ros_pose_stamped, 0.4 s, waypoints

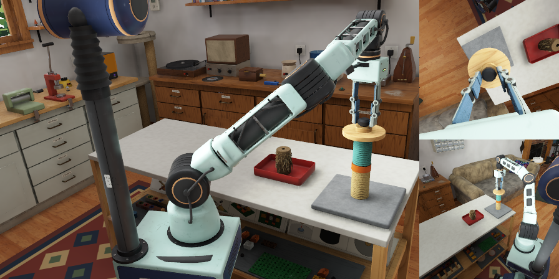R 428 -436 299, 1 0 -100, 51 86 0, 42. Base. Camera -746 -307 726, 88 28 -38, 26 -96 -9
pose: {position: {x: 0.4284, y: -0.4359, z: 0.2988}, orientation: {x: 0.267, y: 0.964, z: 0.000, w: 0.003}}
gripper: {position: 0.0422}
base: {forward: 0.0000, left: 0.0000, turn_left: 0.000}

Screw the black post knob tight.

pose: {position: {x: 0.4286, y: -0.4359, z: 0.2977}, orientation: {x: 0.271, y: 0.963, z: 0.000, w: 0.003}}
gripper: {position: 0.0283}
base: {forward: 0.0000, left: 0.0001, turn_left: 0.000}
